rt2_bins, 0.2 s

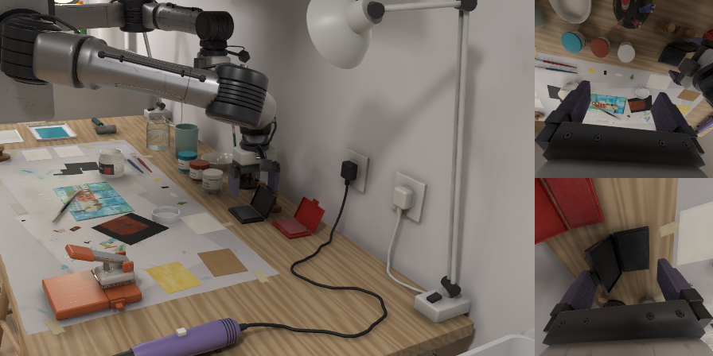R 533 -209 75, 4 0 -100, -100 8 -4, 94. L 504 -20 267, 0 0 -100, 0 -100 0, 94. Base. Camera -145 -1344 587, 50 79 -35, 86 -51 7

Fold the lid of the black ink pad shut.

0 109 129 129 128 133 128 0 128 128 128 128 128 128 0 128 128 128
